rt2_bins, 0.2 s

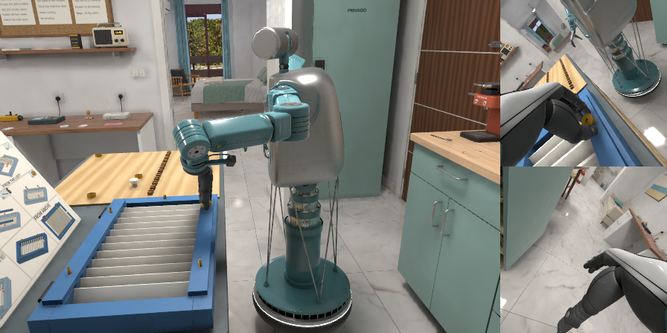R 262 -395 795, -8 0 -100, 100 0 -8, 96, tips 15 -12 123, 21 106 124, 4 106 125. L 263 623 950, 0 0 -100, -21 98 0, 21, tips 17 -29 125, 22 -66 126, 4 -63 125. Base. Camera 21 1445 1340, 14 -93 -33, -99 -14 -2

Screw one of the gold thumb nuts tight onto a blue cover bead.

0 128 128 128 128 128 128 0 128 128 128 128 128 128 128 128 128 128 128 128 127 128 185 190 128 129 128 127 125 128 128 126 128 128 128 128
